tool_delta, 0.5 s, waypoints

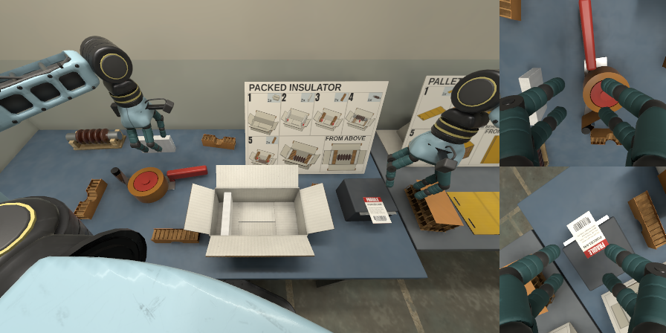R 372 404 240, -9 97 -22, -86 4 51, 46, tips 19 -31 131, 19 31 131, -19 31 131, -19 -31 131. L -269 405 379, 0 100 0, 4 0 -100, 37, tips 18 27 131, 19 -26 131, -19 -27 131, -19 27 131. Base. Head 23 54. Camera 1404, 0 81 58, 100 0 0

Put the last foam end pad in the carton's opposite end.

R501498500t500500500i500500500m500500500r500500500 L501501499500500500501t500500500i500500500m500500500r500500500 B518556500
